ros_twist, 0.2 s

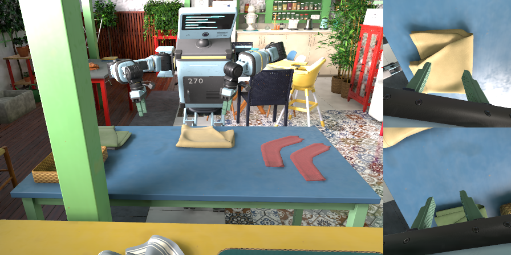R 542 -306 169, 3 14 -99, 100 -9 2, 49. L 533 120 177, -4 -12 -99, 94 -35 1, 61. Base. Camera 1937 22 663, -92 -5 -38, -5 100 -2

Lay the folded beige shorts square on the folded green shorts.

right_twist: {linear: {x: 0.000, y: 0.000, z: 0.000}, angular: {x: 0.00, y: 0.00, z: 0.00}}
right_gripper: {position: 0.049}
left_twist: {linear: {x: 0.000, y: 0.000, z: 0.000}, angular: {x: 0.00, y: 0.00, z: 0.00}}
left_gripper: {position: 0.061}
cmd_vel: {linear: {x: 0.205, y: 0.036}, angular: {z: -0.02}}
